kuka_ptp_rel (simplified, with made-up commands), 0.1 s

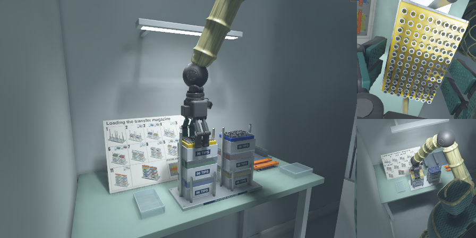R joints 145 1 9 121 -16 -26 -45, 622 -158 216, 0 -1 -100, -91 41 0, 88. Torso joints 767. Base. Camera 216 389 423, 65 -74 -18, -75 -66 0

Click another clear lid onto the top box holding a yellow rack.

PTP_REL {A1 0.21, A2 0.03, A3 0.11, A4 -0.12, A5 0.06, A6 -0.36, A7 0.00}
